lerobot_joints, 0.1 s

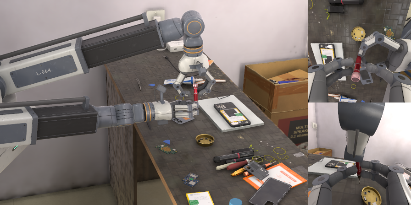R joints -48 80 169 58 18 21, 644 393 110, 84 54 0, 53 -82 22, 5, tips 0 -13 130, 12 9 131, -12 9 131. L joints 20 106 214 -3 -102 11, 632 401 143, 4 7 -100, -84 -54 -8, 25, tips 0 21 130, 12 -21 131, -12 -21 130. Torso joints 440. Camera 944 -1046 875, -26 85 -46, 95 30 1
{"right_j1.pos": -48.0, "right_j2.pos": 80.2, "right_j3.pos": 168.6, "right_j4.pos": 57.5, "right_j5.pos": 18.3, "right_j6.pos": 21.2, "right_grip.pos": 4, "right_thumb_x.pos": 0.0, "right_thumb_y.pos": -13.2, "right_thumb_z.pos": 129.6, "right_index_x.pos": 11.5, "right_index_y.pos": 9.2, "right_index_z.pos": 130.8, "right_middle_x.pos": -11.5, "right_middle_y.pos": 9.0, "right_middle_z.pos": 130.7, "left_j1.pos": 20.5, "left_j2.pos": 106.2, "left_j3.pos": 214.5, "left_j4.pos": -3.1, "left_j5.pos": -102.4, "left_j6.pos": 11.3, "left_grip.pos": 20, "left_thumb_x.pos": 0.0, "left_thumb_y.pos": 21.5, "left_thumb_z.pos": 129.8, "left_index_x.pos": 11.5, "left_index_y.pos": -20.5, "left_index_z.pos": 130.7, "left_middle_x.pos": -11.5, "left_middle_y.pos": -20.5, "left_middle_z.pos": 130.4, "t1.pos": 439.7}

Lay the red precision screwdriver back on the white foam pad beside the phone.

{"right_j1.pos": -46.7, "right_j2.pos": 80.6, "right_j3.pos": 163.7, "right_j4.pos": 55.7, "right_j5.pos": 16.9, "right_j6.pos": 4.7, "right_grip.pos": 0, "right_thumb_x.pos": 0.0, "right_thumb_y.pos": -5.1, "right_thumb_z.pos": 124.7, "right_index_x.pos": 11.5, "right_index_y.pos": 2.6, "right_index_z.pos": 127.1, "right_middle_x.pos": -11.5, "right_middle_y.pos": 1.9, "right_middle_z.pos": 126.7, "left_j1.pos": 19.9, "left_j2.pos": 106.2, "left_j3.pos": 220.8, "left_j4.pos": -5.0, "left_j5.pos": -103.8, "left_j6.pos": 11.3, "left_grip.pos": 20, "left_thumb_x.pos": 0.0, "left_thumb_y.pos": 21.4, "left_thumb_z.pos": 129.8, "left_index_x.pos": 11.5, "left_index_y.pos": -20.1, "left_index_z.pos": 130.7, "left_middle_x.pos": -11.5, "left_middle_y.pos": -20.1, "left_middle_z.pos": 130.5, "t1.pos": 439.7}
